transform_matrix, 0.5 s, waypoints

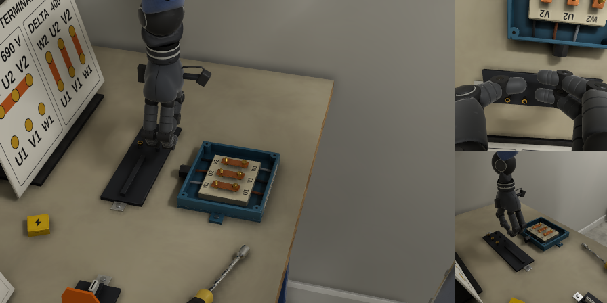R 814 -164 853, -1 0 -100, -46 89 0, 13, tips 0 -18 159, 15 17 160, -15 17 160. Base. Camera -25 680 1718, 50 -62 -60, -77 -64 2
matrix: -0.886 -0.464 -0.013 0.814 -0.464 0.886 -0.004 -0.164 0.013 0.002 -1.000 0.853; gripper: 0.013; thumb: 0.000 -0.018 0.159; index: 0.015 0.017 0.160; middle: -0.015 0.017 0.160
base: 0.000 0.000 0.000

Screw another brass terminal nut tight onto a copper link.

matrix: -0.206 -0.978 -0.003 0.871 -0.978 0.206 -0.005 -0.138 0.006 0.002 -1.000 0.844; thumb: 0.000 -0.018 0.158; index: 0.015 0.018 0.160; middle: -0.015 0.016 0.160
